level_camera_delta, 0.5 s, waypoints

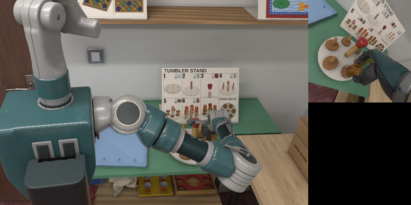R 265 853 966, 6 100 -1, 1 1 100, 44, tips 15 15 124, 24 75 125, 6 74 126, -10 43 56, -22 42 51. Base. Camera 1867, 2 56 83, 100 -4 0

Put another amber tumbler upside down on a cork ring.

R416458459500492501516t500494500i500509500m500510500r500497506l501498506 B500500500
